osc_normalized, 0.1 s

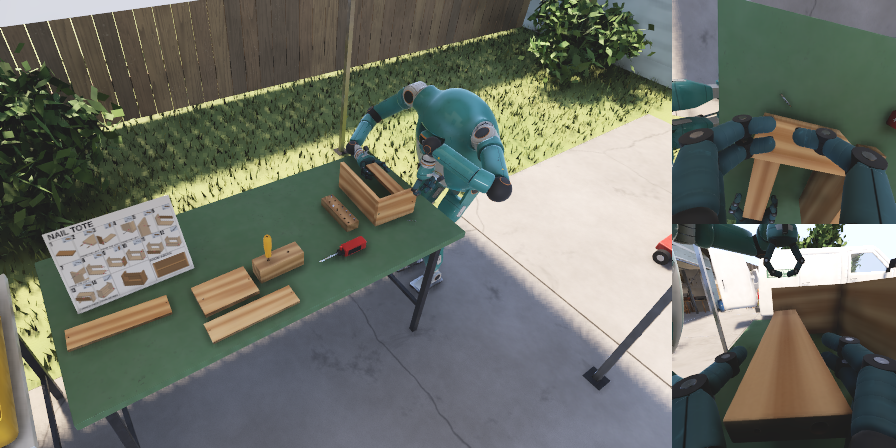R 359 -84 68, 3 100 -1, 100 -3 0, 82, tips 0 -50 146, 12 49 147, -12 49 146. L 375 222 170, 0 0 -100, 99 16 0, 16, tips 0 17 129, 12 -16 130, -12 -16 130. Base. Camera 1525 1253 1359, -42 -60 -68, -84 53 5

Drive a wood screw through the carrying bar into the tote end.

[0.000, 0.000, 0.000, 0.000, 0.000, 0.000, -0.30, 0.000, 0.000, 0.000, 0.000, 0.000, 0.000, 0.000, 0.000, 0.000, -0.003, 0.001, -0.076, 0.000, 0.000, 0.000, 0.74, 0.000, 0.000, 0.000, 0.000, 0.000, 0.000, 0.000, 0.000, 0.000, 0.000, 0.000, 0.000]
